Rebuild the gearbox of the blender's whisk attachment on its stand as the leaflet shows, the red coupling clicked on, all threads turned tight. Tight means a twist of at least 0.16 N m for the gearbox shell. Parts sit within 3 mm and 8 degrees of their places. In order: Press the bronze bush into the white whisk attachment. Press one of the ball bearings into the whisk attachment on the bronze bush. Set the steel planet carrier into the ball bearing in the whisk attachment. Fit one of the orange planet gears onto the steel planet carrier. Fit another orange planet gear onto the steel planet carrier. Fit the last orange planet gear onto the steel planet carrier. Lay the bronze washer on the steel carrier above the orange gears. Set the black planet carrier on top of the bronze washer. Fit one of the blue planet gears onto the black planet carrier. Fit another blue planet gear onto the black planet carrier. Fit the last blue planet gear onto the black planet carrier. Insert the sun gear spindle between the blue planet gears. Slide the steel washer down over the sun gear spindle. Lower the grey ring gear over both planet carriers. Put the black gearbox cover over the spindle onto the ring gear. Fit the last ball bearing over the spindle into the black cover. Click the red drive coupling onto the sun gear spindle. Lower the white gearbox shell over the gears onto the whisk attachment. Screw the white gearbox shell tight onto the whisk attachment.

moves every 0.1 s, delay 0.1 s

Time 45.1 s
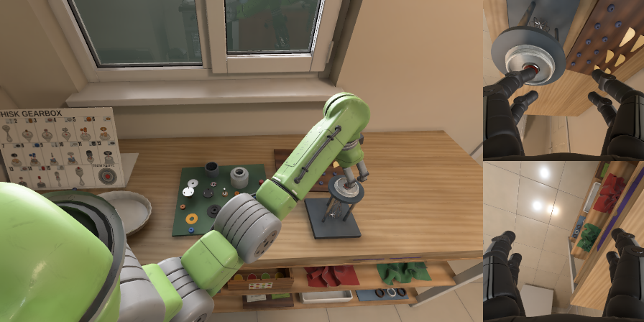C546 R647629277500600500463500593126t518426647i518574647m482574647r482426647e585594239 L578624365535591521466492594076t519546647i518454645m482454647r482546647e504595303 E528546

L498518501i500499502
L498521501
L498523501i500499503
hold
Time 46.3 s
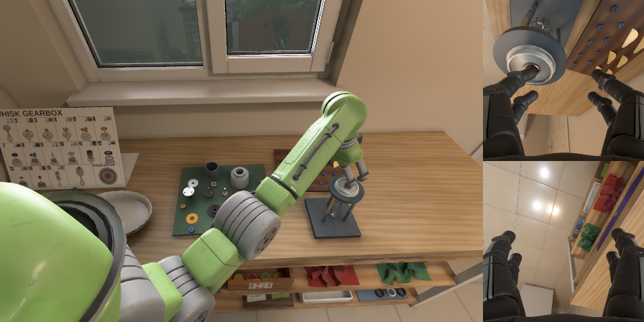C546 R647629277500600500463500593126t518426647i518574647m482574647r482426647e586594239 L578624366535592519466494594075t519546647i518455647m482454647r482546647e504594304 E528546

L500498499504500502500
L500493498
L500492498i500498500
L499494498i500500498
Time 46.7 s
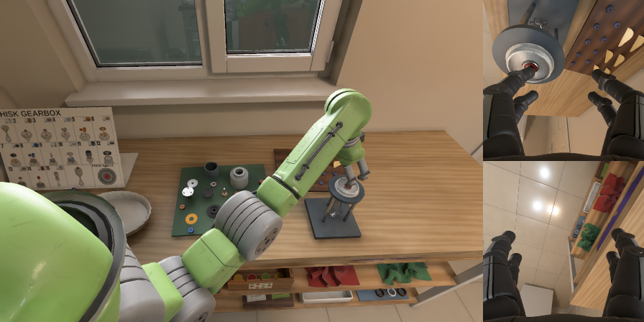C546 R647629276500600500463500593126t518426647i518574647m482574647r482426647e585593238 L578622365534592521466491594078t519546647i518452650m482454647r482546647e504593302 E528546

L498495498i500502497
L498495499
hold
hold
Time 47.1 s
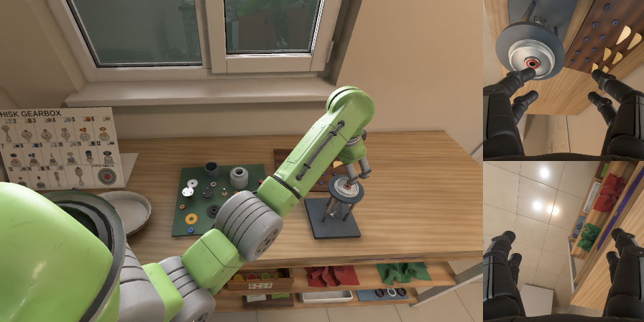C546 R647629276500600500463500593126t518426647i518574647m482574647r482426647e585593238 L578620365534592522466490593076t519546647i518454647m482454647r482546647e504593302 E528546

hold
hold
L491494500t500498499i500503499m500503499r500498499
L481491501499500501500t500493493i500508492m500509492r500492492
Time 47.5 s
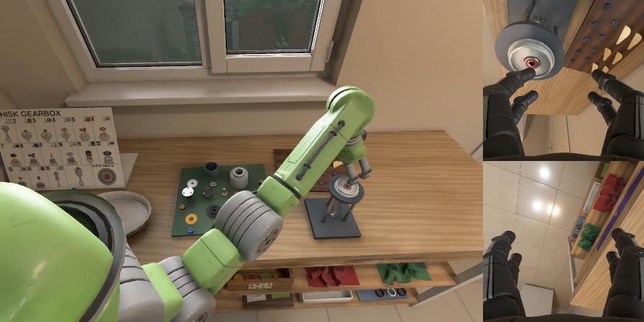C546 R646629276500600500463500593126t518426647i518574647m482574647r482426647e585593238 L577620365534592522466490593076t519546647i518454647m482454646r482546647e504593302 E528546

L467496502498500502500t500489489i500512486m500512486r500488487
L456504503498500504500t500488486i500512486m500512486r500488486
L450511503497500505500t500490490i500510491m500510491r500489491
L448514503497500505500i500503497m500503497r500497496
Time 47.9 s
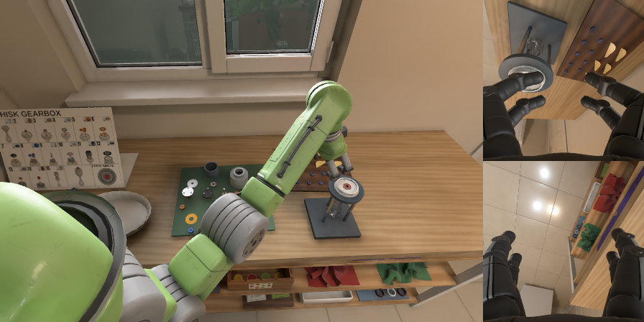C546 R647629276500600500463500593126t518426647i518574647m482574647r482426647e585593238 L559621366529594519466491594045t519531632i518470631m482470631r482530632e495594301 E528546

L448516504497500504500i500503499m500504499r500498498
L449517504497500505500t500497500i500503500m500503500r500497500
L448517503497500505500t500503504i500507498m500506498r500493498
L448518503497500505500t500499501i500502500m500502500r500497500
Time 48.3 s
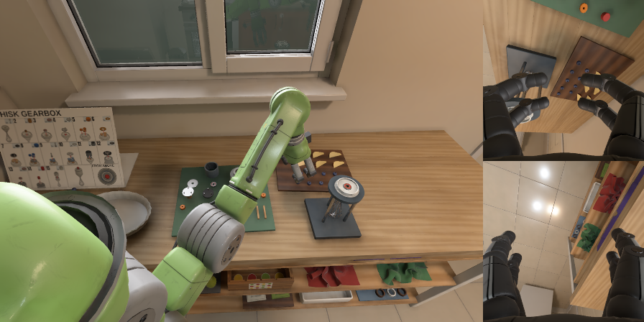C546 R647629276500600500463500593126t518426647i518574647m482574647r482426647e585593238 L540627368524596516466493594038t519527631i518473631m482474630r482527630e487598299 E528546

L449518503497500505500t500497498
L449517504496500505500m500499501
L449517503496500505500t500498499
L449517503497500505500
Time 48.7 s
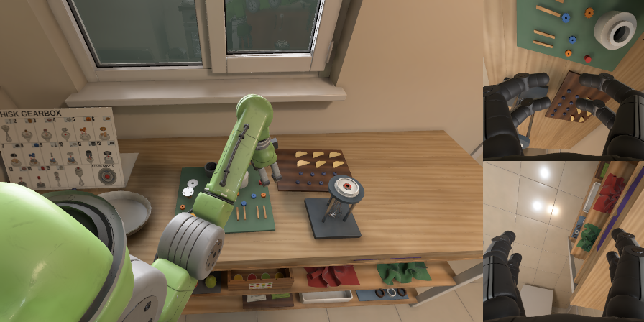C546 R647629276500600500463500593126t518426647i518574647m482574647r482426647e585593238 L518635370518598511467495594035t519525630i518475631m482475630r482525630e478601297 E528546

L450517503497500505500
L450517503497499505500
L449517503497499505500
L450517504498500505500
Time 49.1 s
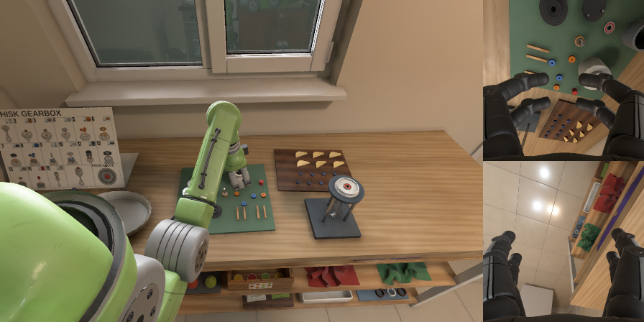C546 R647629276500600500463500593126t518426647i518574647m482574647r482426647e585593238 L493644371510599506467498594035t519525631i518475631m482475630r482525630e470604296 E528546

L450517503498500505500
L449517503497499505500
L450517503497499505500
L451517503498500505500
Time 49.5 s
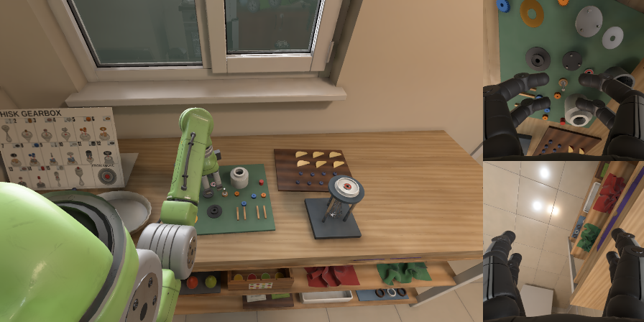C546 R647629276500600500463500593126t518426647i518574647m482574647r482426647e585593238 L470652373504600502466500594035t519525631i518475631m482475630r482525630e464608297 E528546

L456517503499500504500
L464517502
L477515501500500501500
L488512500
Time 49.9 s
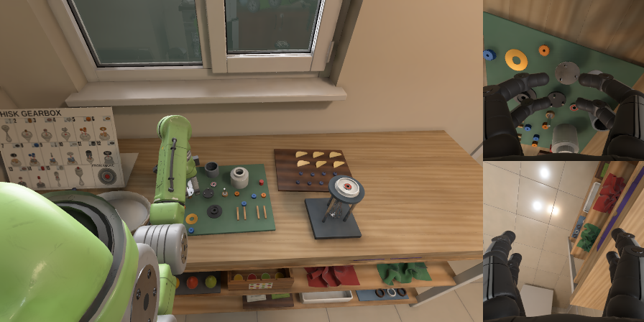C546 R647629276500600500463500593126t518426647i518574647m482574647r482426647e585593238 L455658374501600500466500594035t519525631i518475631m482475630r482525630e461611299 E528546

L496506500
L499502499
hold
hold
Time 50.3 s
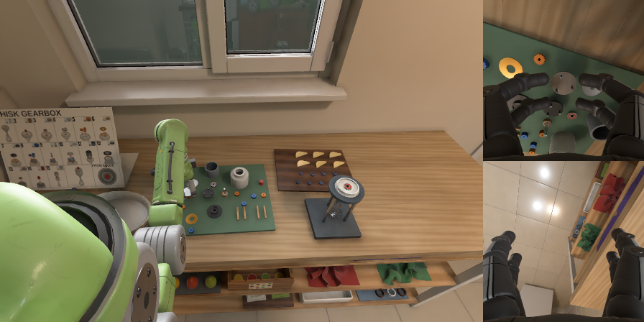C546 R647629276500600500463500593126t518426647i518574647m482574647r482426647e585593238 L453661374500600500466500594035t519525631i518475631m482475630r482525630e460613299 E528546

hold
hold
L500499499
L501499499
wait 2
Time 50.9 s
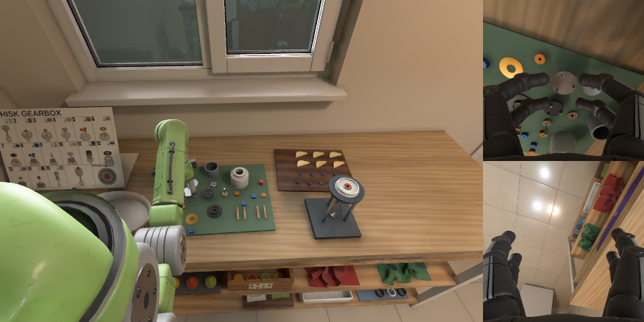C546 R647629276500600500463500593126t518426647i518574647m482574647r482426647e585593238 L454661374500600500466500594035t519525631i518475631m482475630r482525630e460613299 E528546

hold
L500502500
L500505500
L500506500
L500506500
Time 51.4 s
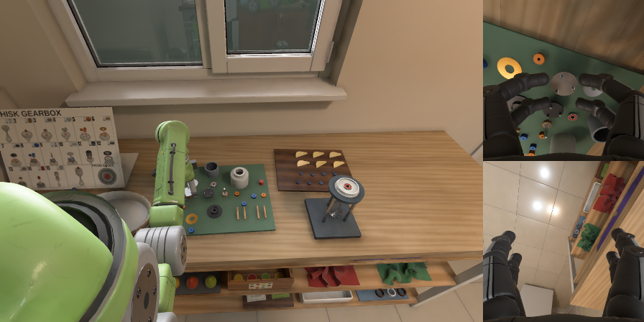C546 R647629276500600500463500593126t518426647i518574647m482574647r482426647e585593238 L454663375500600500466500594035t519525631i518475631m482475630r482525630e460614299 E528546

L500506499
L499505498
L499504499
L500503499
